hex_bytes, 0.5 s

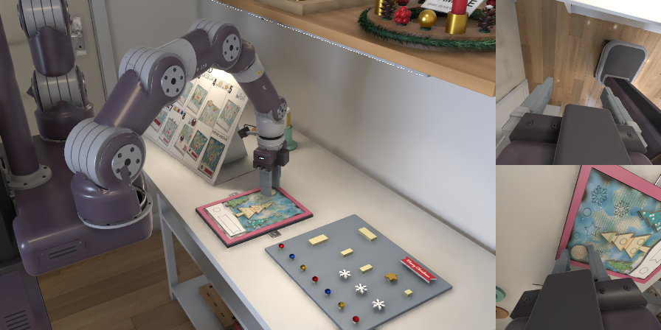R 42 685 1122, 0 100 0, -50 0 -86, 36. L -519 594 1325, 0 100 -1, 49 -1 -87, 94. Base. Camera 1495, -1 48 88, 100 3 0

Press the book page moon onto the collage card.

8018058107F88037FFFF7800800800800800800000800800800
